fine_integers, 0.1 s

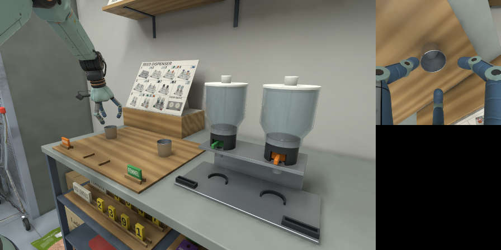R 522 361 112, 23 8 -97, 91 32 25, 70, tips 0 -43 146, 38 22 146, -37 21 146. Base. Camera 18 -429 311, 80 54 -26, 56 -83 0
52205,36093,11170,17263,24307,3070,7005,0,-4291,14646,3755,2166,14630,-3715,2129,14624,0,0,0

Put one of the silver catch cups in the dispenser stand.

52239,35873,10270,17249,24320,3080,7012,0,-4276,14645,3759,2176,14623,-3720,2141,14617,3,3,0
